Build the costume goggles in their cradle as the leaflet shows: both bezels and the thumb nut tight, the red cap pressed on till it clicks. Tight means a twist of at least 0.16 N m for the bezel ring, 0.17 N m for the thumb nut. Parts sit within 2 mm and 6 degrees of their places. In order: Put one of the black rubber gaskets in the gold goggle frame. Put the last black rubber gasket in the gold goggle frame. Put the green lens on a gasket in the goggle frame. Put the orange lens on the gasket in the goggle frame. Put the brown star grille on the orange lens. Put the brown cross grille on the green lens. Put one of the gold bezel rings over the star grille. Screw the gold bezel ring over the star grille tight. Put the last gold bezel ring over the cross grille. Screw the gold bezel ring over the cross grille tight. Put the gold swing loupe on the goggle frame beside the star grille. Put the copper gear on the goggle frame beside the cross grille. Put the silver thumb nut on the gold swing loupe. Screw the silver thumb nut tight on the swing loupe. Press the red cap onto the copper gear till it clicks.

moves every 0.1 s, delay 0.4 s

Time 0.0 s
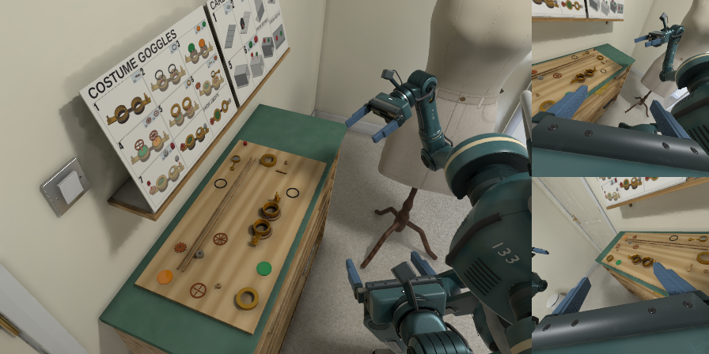C546 R564656443422541452459526588110e641700472 L555648341494540592599493510110e572689252

hold
R500498500 L500498500
R500492500e500492500 L500492500e500492500
R500484500e500484499 L500485500e501484500
R500477500e500478500 L500478500e500478500
R500474500e499474503 L500473500e497474501
R500474500e499474503 L500473500e497474501
R500475500e499476502 L500475500e498476500
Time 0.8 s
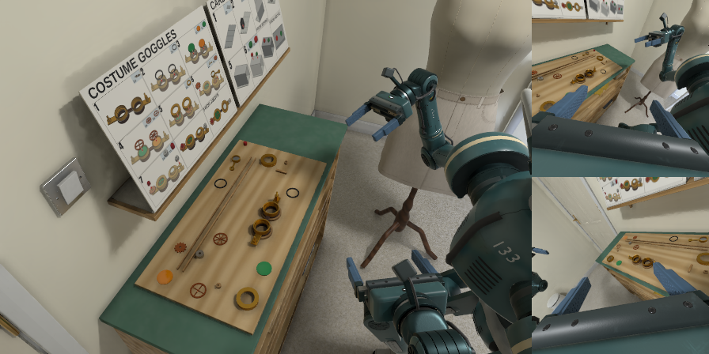C546 R564653443422541452459526588110e641699472 L555645341494540592599492510110e571688252

R500478500e500479500 L500479500e500479500
R500479500e500479500 L500479500e500479500
R500480500e501480499 L500480500e501480500
R500479500e500479500 L500479500e500479500
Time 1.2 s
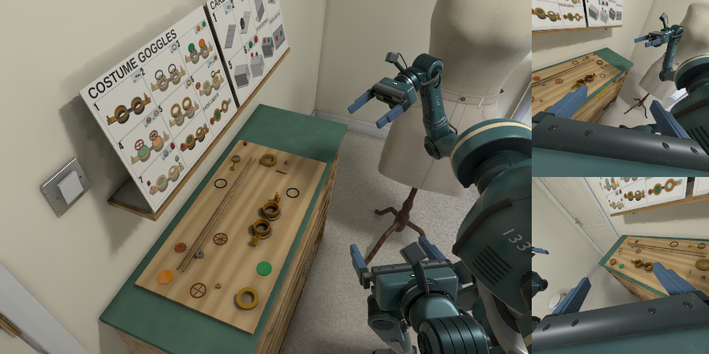C546 R564643443422541452459526588110e640689473 L555635341494540592599493510110e571678252

R500480500e500480499 L500480500e501480500
R500483500e501483497 L500483500e503482499
R500489500e502488495 L500489500e505487499
hold
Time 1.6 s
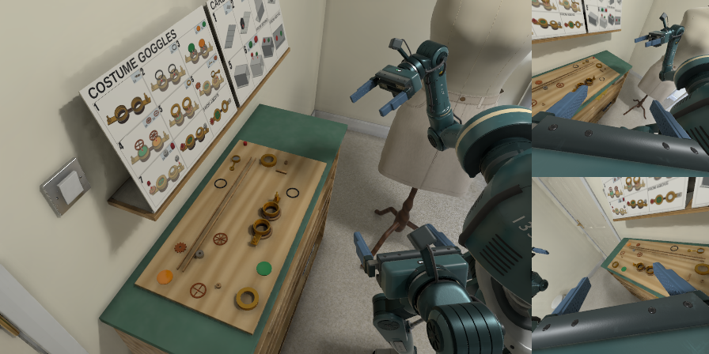C546 R564634443422541452459526588110e640680473 L555626340494540592599493510110e571669252

L500499500
hold
hold
hold
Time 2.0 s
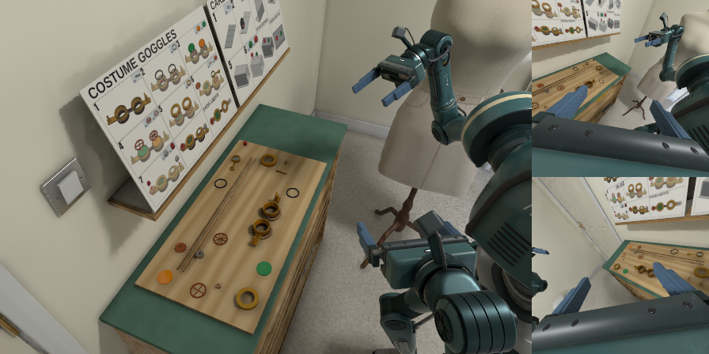C546 R564627443422541452460526588110e641672472 L555620341494540592599493510110e572661252

R500499500 B502499498
B511496488
B525490472
B539484456
B549479446
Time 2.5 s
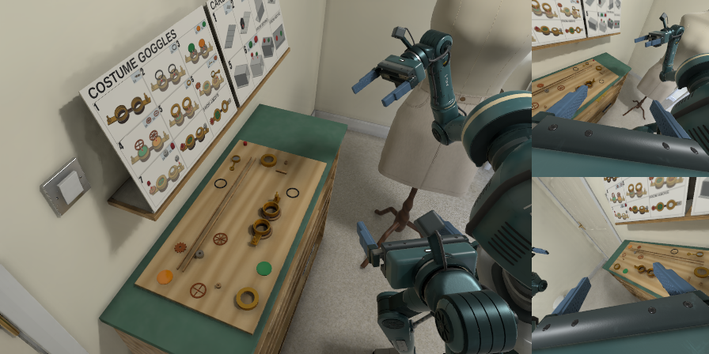C546 R564628443422541452459526588110e641672471 L555620340494540592599493510110e572661252

B554476440
B553476439
B548479445
B539483455
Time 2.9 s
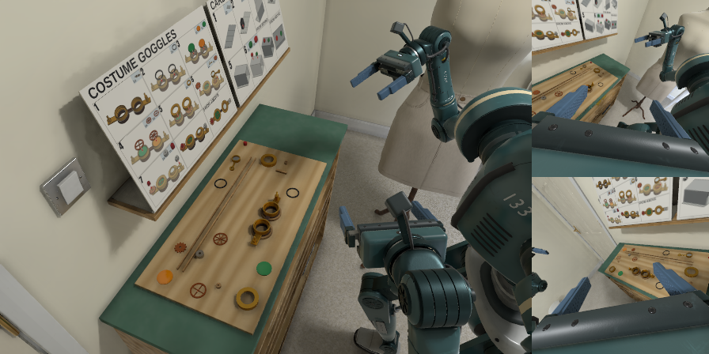C546 R563627453419541458466526590110e641672476 L546619351500540592600493503110e556661261

B526489470
B512495486
hold
hold
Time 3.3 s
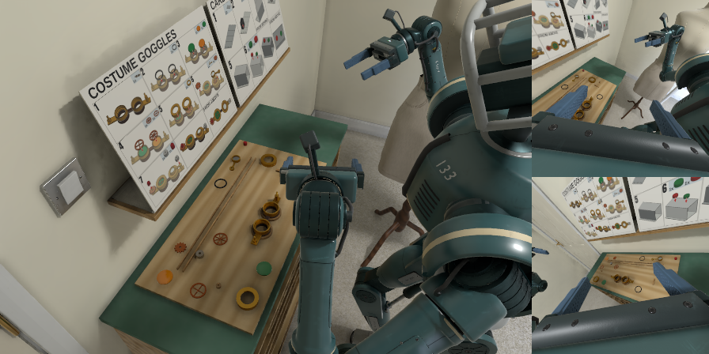C546 R560628477413541472482526595110e641672486 L526620380516540590599492486110e521661289

hold
hold
hold
hold
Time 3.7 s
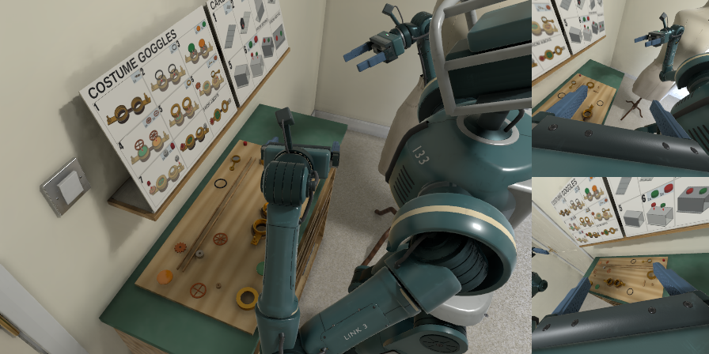C546 R560628485412541477487526596110e642672490 L521620390521540589598492480110e511661300

hold
Le501491487
Le502480473
Le504473466
Le505472469
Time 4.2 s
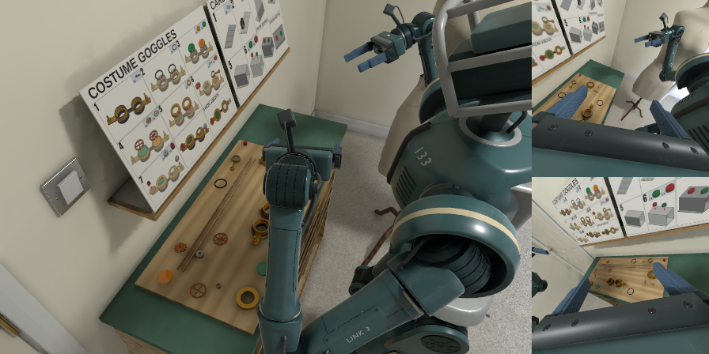C546 R561627485412541477487526596110e642672489 L522620389521540589598493480110e512661299

L500500500e506472473
Le507472475
Le508472477
Le508472480
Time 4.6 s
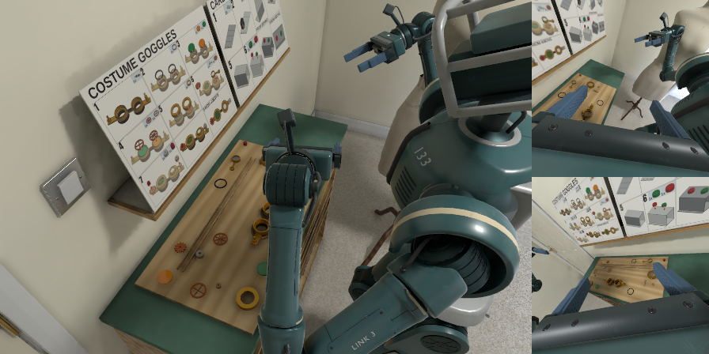C546 R561627485412541477487526596110e642672489 L522620389521540589598493480110e512654291

Le507475484
Le507477486
Re505498500 Le505482490
Re514493499
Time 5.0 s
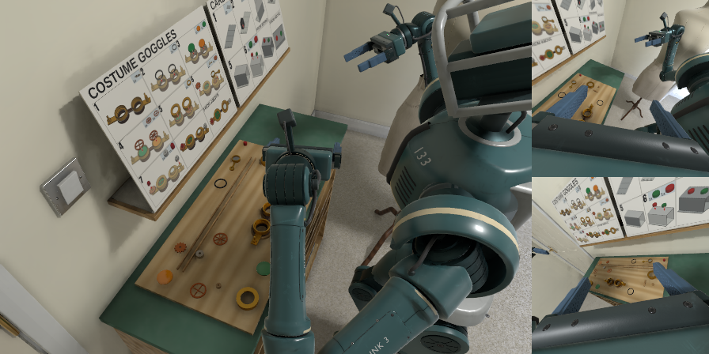C546 R560627485412541477487526596110e642672489 L522620389521540589598493481110e515643280

Re521488499
Re523486498
Re522486498
Re521485498
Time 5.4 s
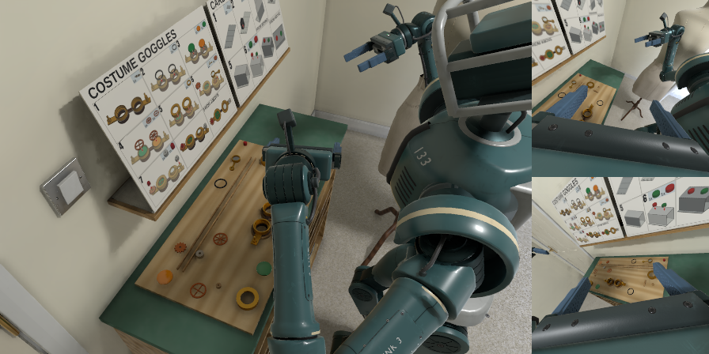C546 R560627485412541477487526596110e643672489 L521620389521540589598493481110e518633274

R500500500e520485498
R499499498500499501460e516486498 L501499501501501500460
R496499490501496502460e508492499 L506496504503504499460
R492497481502492504460e500498502 L511493507507507499460
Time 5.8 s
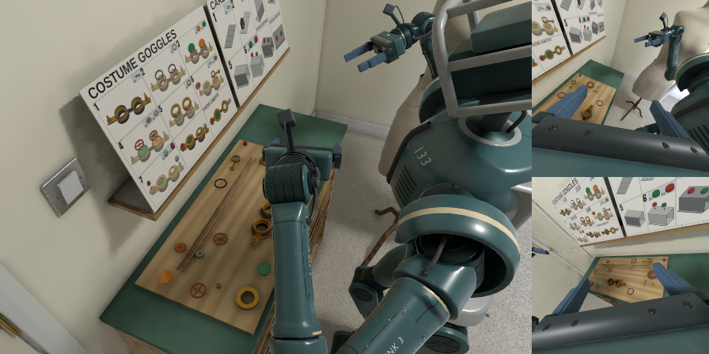C546 R561627485412541477487526596110e652666489 L522620389521540589598493481110e518633274

R488496470503487507462e493501504 L516489509511510498464
R487495464503485509500e492502504 L518485510514511498500
R486492464500484511500e492502504 L517482511516511497500
R487490468497484512500 L515481510517509495500
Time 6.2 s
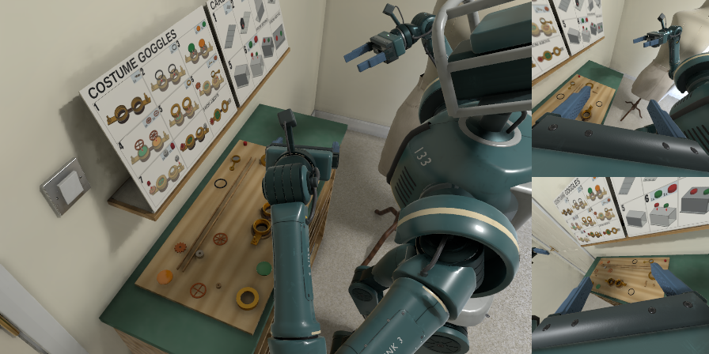C546 R560627483412540475484526595098e658661488 L523619390523538590597493478096e518633275

R488489472495486513500 L512480509517508494500
R488487473494487513500 L509479508518506493500
R489486475492488513500 L504478508518503492500
R490485477491489514500 L500479507518501491500
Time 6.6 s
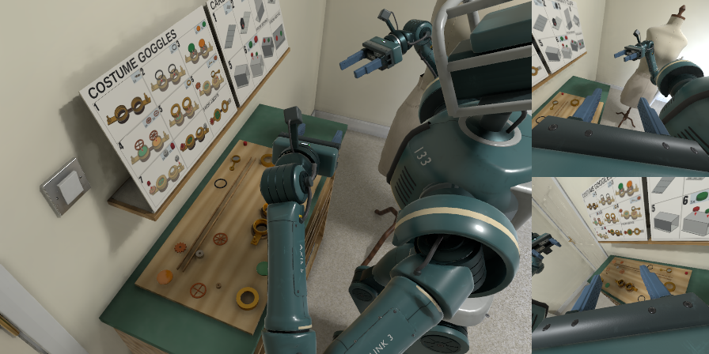C546 R555625469414530458463520591062e655661490 L529613394537520591593496463060e515639279

R490484480489491514500 L494480507517499490500
R490484483488493514500 L489482507516496489500
R488484487486495513500 L483485508514494489500
R487485490485497512500 L479489508513492488500
